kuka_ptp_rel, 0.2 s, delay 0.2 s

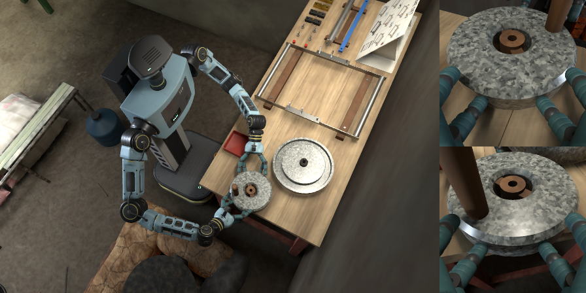R joints 32 61 -41 85 -55 64 -172, 508 -236 844, 19 84 -51, 98 -22 0, 104, tips 19 -60 131, 19 60 131, -19 37 135, -19 -36 135. L joints 23 18 -37 101 -121 56 -123, 495 -60 846, 30 -81 -51, -94 -35 1, 104, tips 19 60 131, 19 -60 131, -19 -36 134, -19 34 134. Torso joints 632. Base. Camera 741 -516 2278, -28 31 -91, 88 47 -11

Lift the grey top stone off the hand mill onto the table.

R: PTP_REL {A1 -0.09, A2 0.07, A3 0.06, A4 0.11, A5 0.02, A6 -0.04, A7 0.00}
R: SET_middle({middle_x 0.0, middle_y 9.5, middle_z 1.2})
R: SET_ring({ring_x 0.0, ring_y -9.6, ring_z 1.0})
L: PTP_REL {A1 -0.04, A2 0.03, A3 0.00, A4 0.10, A5 -0.04, A6 0.00, A7 0.04}
L: GRIP(104.2)
L: SET_middle({middle_x 0.0, middle_y -10.1, middle_z 0.4})
L: SET_ring({ring_x 0.0, ring_y 10.7, ring_z 0.1})
